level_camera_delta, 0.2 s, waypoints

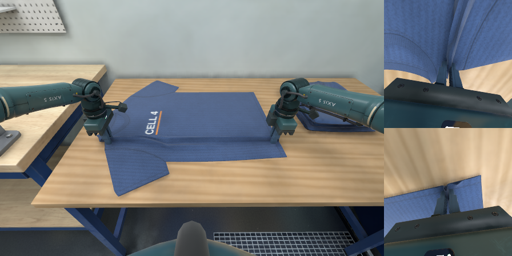R 303 475 466, 0 100 0, 0 0 -100, 7. L -311 475 463, 0 100 0, 0 0 -100, 8. Base. Head 0 42. Camera 1290, 0 67 74, 100 0 0

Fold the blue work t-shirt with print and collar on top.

R500502500500500500497 L499503500499500500501 B500500500
